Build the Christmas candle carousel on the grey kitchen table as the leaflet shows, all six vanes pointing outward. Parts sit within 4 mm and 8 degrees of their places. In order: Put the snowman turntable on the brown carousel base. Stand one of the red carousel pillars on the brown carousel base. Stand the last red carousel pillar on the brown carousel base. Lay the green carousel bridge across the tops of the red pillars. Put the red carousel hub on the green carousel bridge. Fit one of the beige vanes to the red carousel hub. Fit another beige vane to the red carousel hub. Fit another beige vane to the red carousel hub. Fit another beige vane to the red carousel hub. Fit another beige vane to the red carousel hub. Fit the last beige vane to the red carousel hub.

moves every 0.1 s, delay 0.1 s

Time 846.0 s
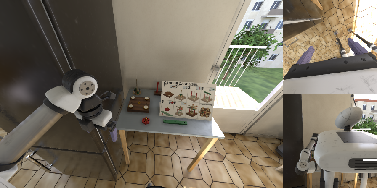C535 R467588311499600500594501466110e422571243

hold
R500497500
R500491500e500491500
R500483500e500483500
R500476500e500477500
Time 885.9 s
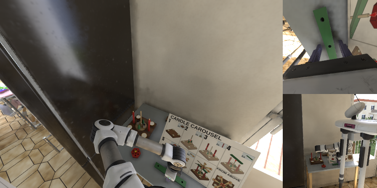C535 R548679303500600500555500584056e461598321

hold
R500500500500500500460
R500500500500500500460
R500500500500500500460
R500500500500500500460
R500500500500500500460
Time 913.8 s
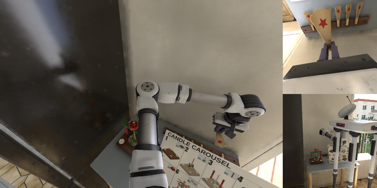C535 R606610332511597523409500542011e510554336

R441466509499492501500e445488487
R437473510500492501500e441494484
R434482511500492500500e438500480
R432489511500492500500e438506476
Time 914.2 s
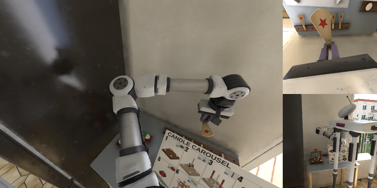C535 R582594335508597523405500531011e487548330

R431496511499492501500
R431502511499492501500
R431508511500492500500
R431513511500492500500
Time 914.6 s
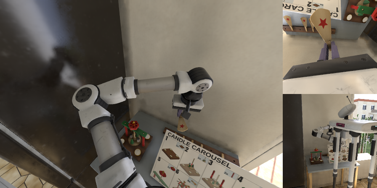C535 R552592340505597524402500520011e460552318

R433518509500492500500
R435522507500492501500
R437525505500494501500e462531454
R440528502500496500500
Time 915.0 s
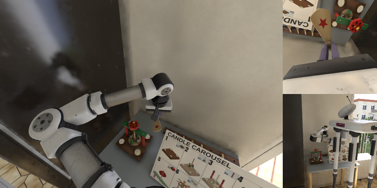C535 R523599344503597525400500509011e438562299

R447528500
R456526498500499501500
R467522498
R477519498
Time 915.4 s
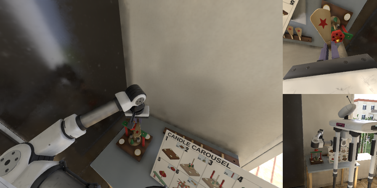C535 R500611345502597524400500505011e427576279

R488517499
R497515500
R500509500
hold
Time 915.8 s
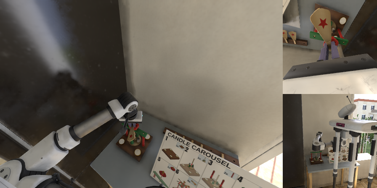C535 R494619344501597524400500505011e425581273

hold
hold
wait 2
R501502499500499500500
R501504498
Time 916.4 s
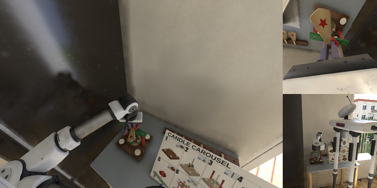C535 R494619344501597524400500505011e425581272

R501505499
R500505499
R500506500
R500506500
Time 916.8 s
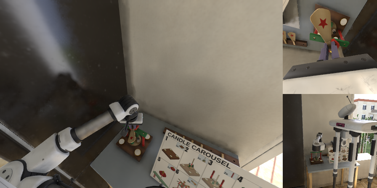C535 R494621344501597524400500504011e425582272

R500506500
R500506500
R500506500
hold
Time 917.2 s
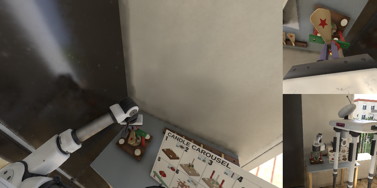C535 R494624344501597524400500504011e425583272

R500501500
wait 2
R500500500500500500514
R500500500500500500510
hold
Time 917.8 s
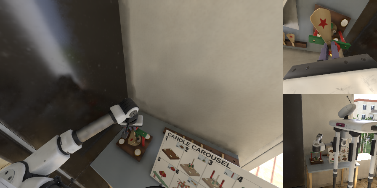C535 R494625344501597524400500504011e425584272

hold
hold
hold
hold
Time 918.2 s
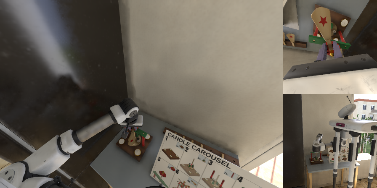C535 R494625344501597524400500504021e425584272

hold
R500487500500500500511
R501474500
R510469498
R522470497
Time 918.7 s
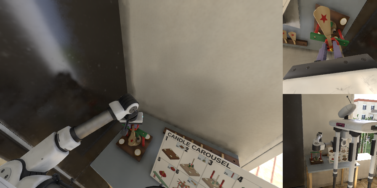C535 R495618344501597525400500504028e425581273

R538472496
R551474494500501500500
R561478492500503500500
R565483490499505500500e535477555
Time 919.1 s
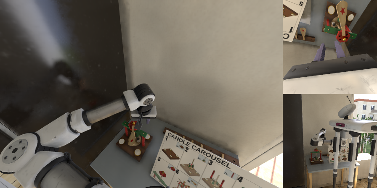C535 R513606341501597525400500505032e430570286

R567488490499507500500
R568493490500509499500
R569498489500510499500
R569502489500510500500
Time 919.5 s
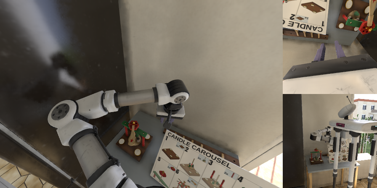C535 R542601336504597524401500516032e448560309

R569507489500509500500e561491541
R568511489500509499500
R567516490500510499500
R566520490500510499500
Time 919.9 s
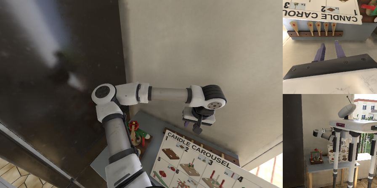C535 R572604331507597523405500530032e474555327

R565524490500510499500
R563528491500510499500
R561532492500509499500e559519511
R560535493501508500500
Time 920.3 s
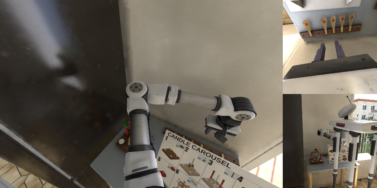C535 R600615327510597521410500543032e502557336

R558539493501507500500
R554541494500505499500
R547539496
R539536498
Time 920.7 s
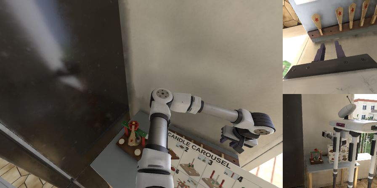C535 R624631323512597520414500551032e527566337

R529530499
R520525500
R510521501
R503516501
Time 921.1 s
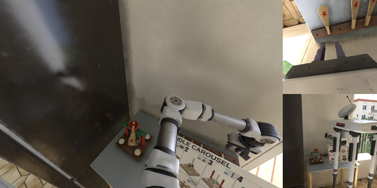C535 R635643322512597521414500551032e540573334

R500510501
hold
hold
hold
hold
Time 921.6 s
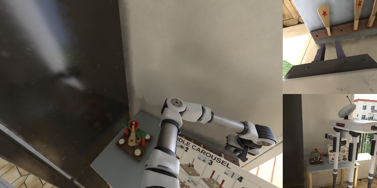C535 R636647322512597521414500551032e541576334

R500514500
R500529500
R500536500
R500534500
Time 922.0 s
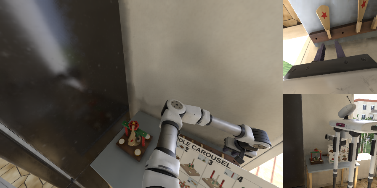C535 R636655322512597521414500551032e542579334

R499529500
R499524500
R500519500
R500514500
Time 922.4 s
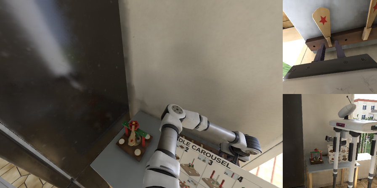C535 R636667323512597521414500551032e543586333

R500511500
R500508500500501500468
R500504500
hold
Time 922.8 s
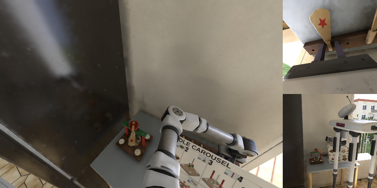C535 R636671323512597521414500551032e543588333

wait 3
R500500500
hold
hold
R500494500
